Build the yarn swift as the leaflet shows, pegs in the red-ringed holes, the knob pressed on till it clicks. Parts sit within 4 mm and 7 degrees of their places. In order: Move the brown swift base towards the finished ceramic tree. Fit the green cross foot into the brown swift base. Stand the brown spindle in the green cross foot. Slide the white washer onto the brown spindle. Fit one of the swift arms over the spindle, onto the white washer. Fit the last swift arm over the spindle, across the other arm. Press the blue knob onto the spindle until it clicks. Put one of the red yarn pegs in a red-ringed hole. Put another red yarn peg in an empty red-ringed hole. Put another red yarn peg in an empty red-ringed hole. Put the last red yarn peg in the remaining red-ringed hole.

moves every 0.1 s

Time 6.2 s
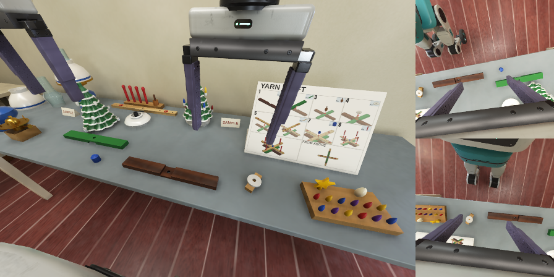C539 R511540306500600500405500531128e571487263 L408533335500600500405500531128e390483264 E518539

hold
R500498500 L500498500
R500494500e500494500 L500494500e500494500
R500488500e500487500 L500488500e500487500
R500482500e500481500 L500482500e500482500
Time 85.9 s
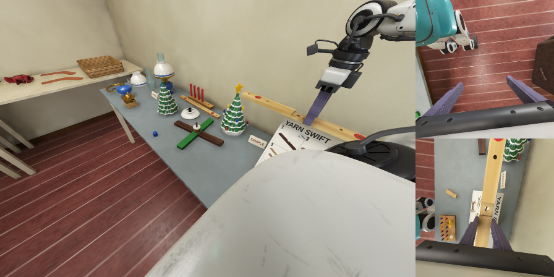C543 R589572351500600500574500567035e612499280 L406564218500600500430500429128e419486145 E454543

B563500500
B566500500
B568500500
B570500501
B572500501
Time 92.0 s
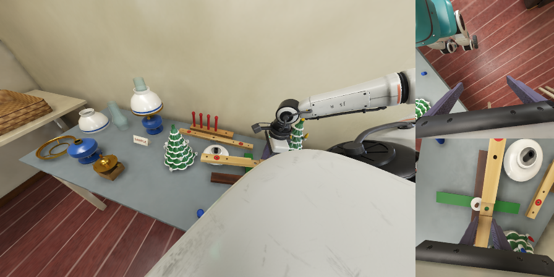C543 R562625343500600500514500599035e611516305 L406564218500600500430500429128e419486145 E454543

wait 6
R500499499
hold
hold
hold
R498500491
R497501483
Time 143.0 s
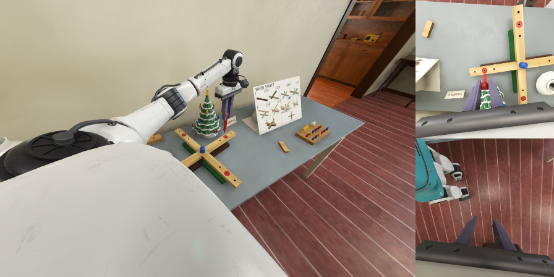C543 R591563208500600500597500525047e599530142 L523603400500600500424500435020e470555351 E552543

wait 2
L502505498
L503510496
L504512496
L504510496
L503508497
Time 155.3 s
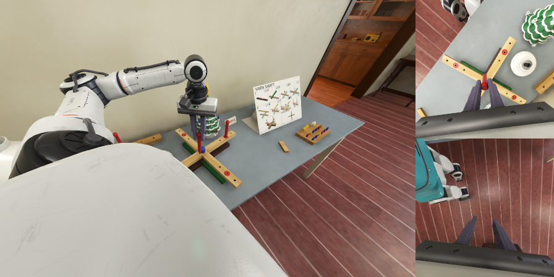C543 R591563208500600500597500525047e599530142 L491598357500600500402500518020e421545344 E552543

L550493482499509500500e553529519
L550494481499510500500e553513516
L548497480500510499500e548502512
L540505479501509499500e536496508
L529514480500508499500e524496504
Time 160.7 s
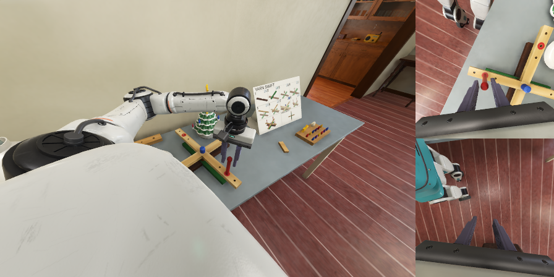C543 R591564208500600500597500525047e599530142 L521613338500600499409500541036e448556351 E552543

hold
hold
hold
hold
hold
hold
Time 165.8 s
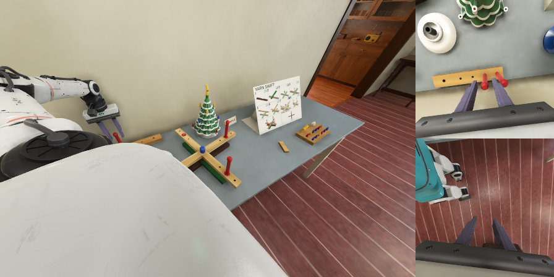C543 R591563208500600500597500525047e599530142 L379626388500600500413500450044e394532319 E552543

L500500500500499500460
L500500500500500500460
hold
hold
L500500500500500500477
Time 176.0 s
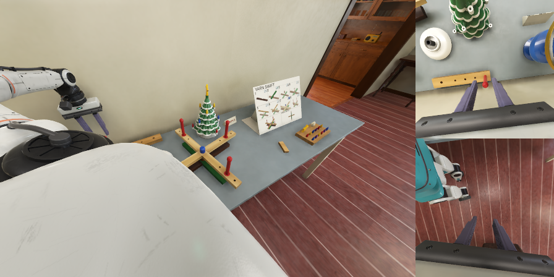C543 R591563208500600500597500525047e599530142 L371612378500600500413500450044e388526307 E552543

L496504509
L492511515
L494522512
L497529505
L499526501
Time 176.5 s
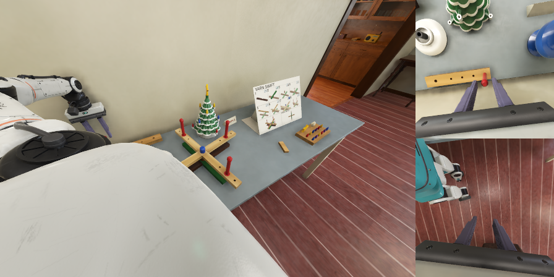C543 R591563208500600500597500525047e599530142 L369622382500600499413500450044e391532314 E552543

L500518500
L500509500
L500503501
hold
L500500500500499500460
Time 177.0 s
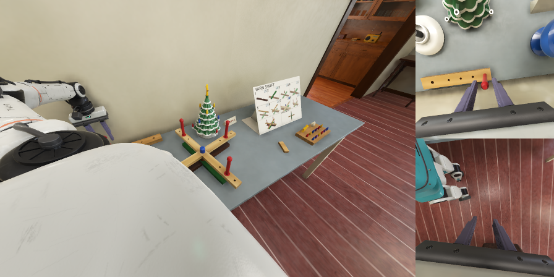C543 R591563208500600500597500525047e599530142 L369626382500600500413500450044e391534315 E552543

L500500499500499500460
L500500499500500500460
L500500500500500500466
hold
L500500500
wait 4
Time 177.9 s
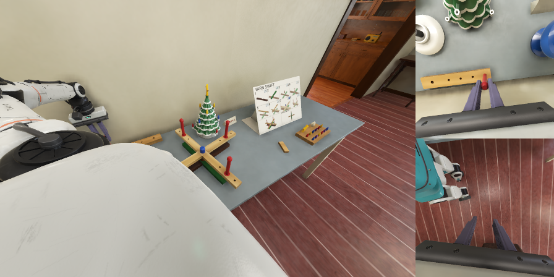C543 R591563208500600500597500525047e599530142 L369626382500600500414500450020e391534315 E552543

L500487500
L503474499
L515468494500499500500
L529470488500498500500
L541476484500497500500
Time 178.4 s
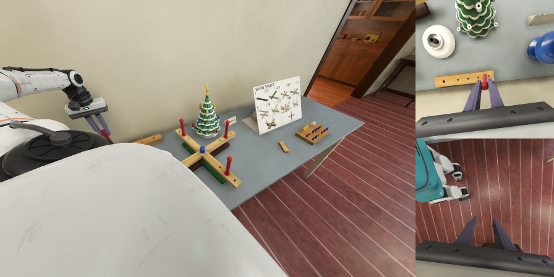C543 R591563208500600500597500525047e599530142 L377612379499600500415499448020e389526308 E552543

L547483482500497499500e493486477
L549488481499497499500
L549490481499497499500
L549490481
L549490481500497499500
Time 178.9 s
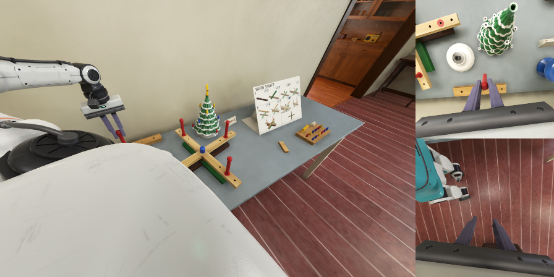C543 R591563208500600500597500525047e599530142 L403605368499600500417499444020e386518299 E552543

L550490481500497499500
L550490481499497499500
L549489481499497499500
L549489481499497499500e502498505
L549490481499497499500e502501509
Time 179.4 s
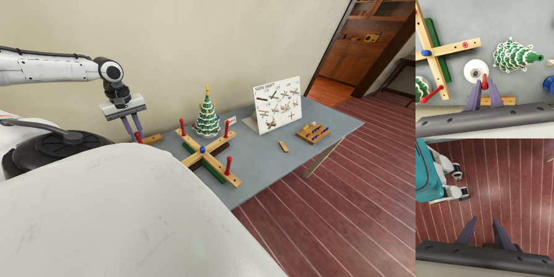C543 R591563208500600500597500525047e599530142 L430599358499600500421499439020e388514298 E552543

L550490481e504501514
L549492480500498499500e506502517
L548495480500497499500
L542503481499497499500
L534511483499497499500
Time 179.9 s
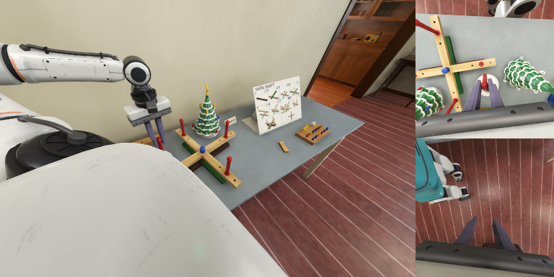C543 R591563208500600500597500525047e599530142 L455598347499600500424499436020e391515309 E552543

L522516488
L511515492
L504509496
hold
hold
hold
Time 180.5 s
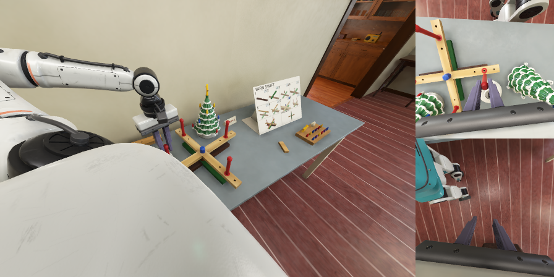C543 R591563208500600500597500525047e599530142 L459603344500600500424500435020e393517313 E552543

hold
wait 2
L501505498
L503510496
L504512496
L504511496
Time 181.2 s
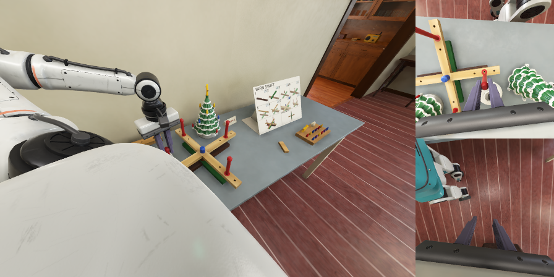C543 R591563208500600500597500525047e599530142 L460606343500600500424500435020e394517315 E552543

L503509497
L502506498
L501503499
L500502499
L500502500
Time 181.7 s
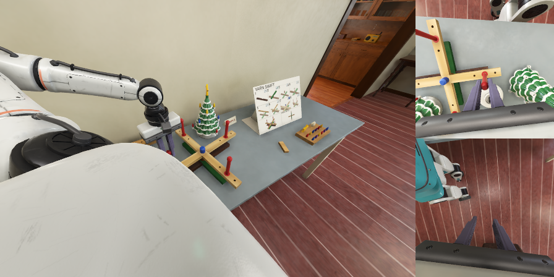C543 R591563208500600500597500525047e599530142 L461609342500600500424500435020e395518316 E552543

L500503500
hold
L500502500
hold
hold
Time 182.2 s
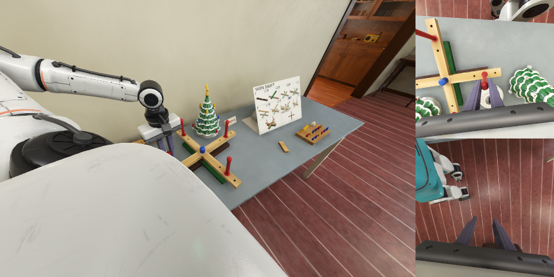C543 R591563208500600500597500525047e599530142 L461610342500600500424500435020e395518317 E552543

hold
hold
hold
hold
hold
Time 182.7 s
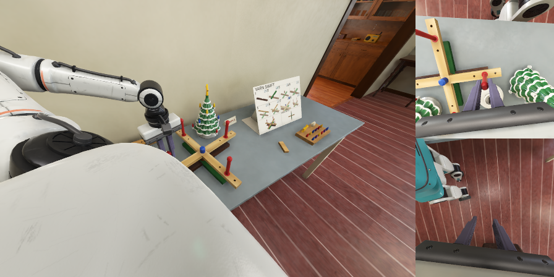C543 R591563208500600500597500525047e599530142 L461610342500600500424500435020e395518317 E552543

hold
hold
hold
hold
L500502500
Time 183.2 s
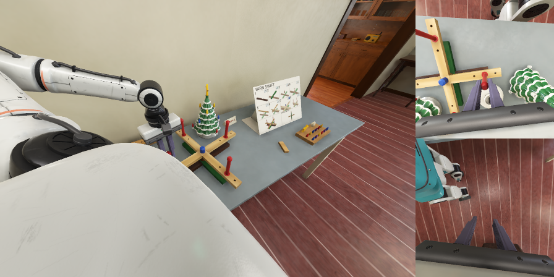C543 R591563208500600500597500525047e599530142 L461610342500600500424500435020e395518317 E552543

L500504500
L500504500
L500504500
L500504500
L500504500
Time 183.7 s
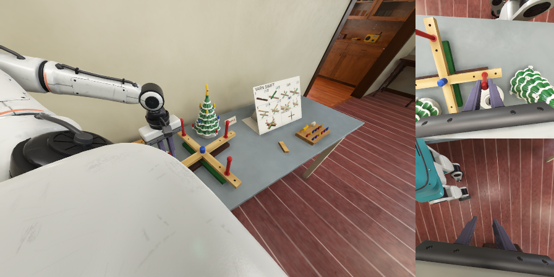C543 R591563208500600500597500525047e599530142 L461613342500600500424500435020e396518318 E552543

hold
L500501500
hold
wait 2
L500500500500500500516
hold
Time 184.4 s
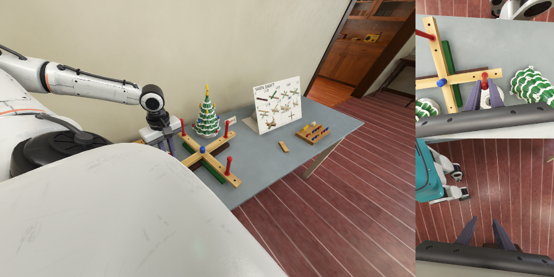C543 R591563208500600500597500525047e599530142 L461613342500600500424500435020e396518318 E552543

hold
hold
hold
hold
hold
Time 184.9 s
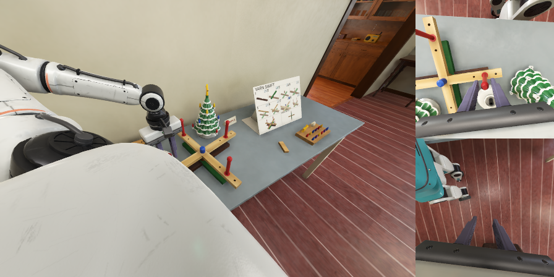C543 R591563208500600500597500525047e599530142 L461613342500600500424500435036e396518318 E552543

hold
hold
hold
hold
L500487500
L500473500500500500540e494499490
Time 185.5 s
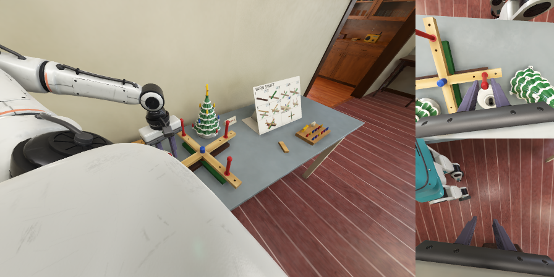C543 R591563208500600500597500525047e599530142 L461611342500600500424500435036e395518317 E552543

L500461499500500500540e491501487
L499454500500500500540e492499487
L494450501500500500540
L488451501500500500540
L483457501499500500538
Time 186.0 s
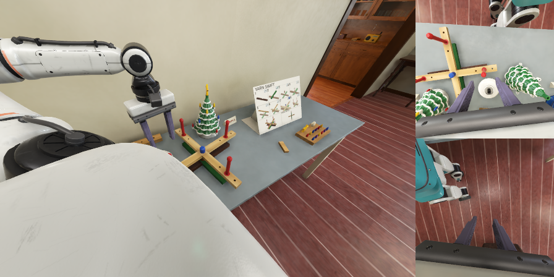C543 R591563208500600500597500525047e599530142 L459587342500600501424501435073e391516308 E552543

L481464501
L484473501
L488482501500500501500e497501493
L494491501
hold
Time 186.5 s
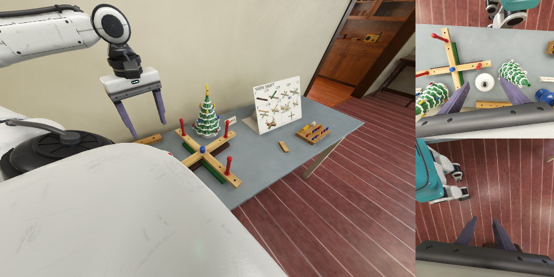C543 R591563208500600500597500525047e599530142 L451573343500600500424500435090e389515302 E552543

hold
hold
hold
hold
hold
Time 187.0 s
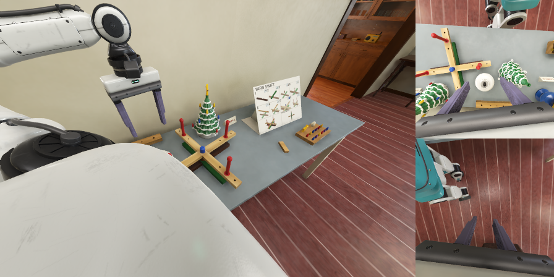C543 R591563208500600500597500525047e599530142 L451573343500600500424500435090e389515303 E552543

hold
hold
hold
hold
hold
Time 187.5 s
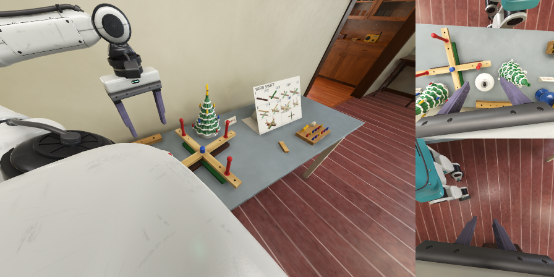C543 R591563208500600500597500525047e599530142 L452573343500600500424500435090e389515303 E552543

done
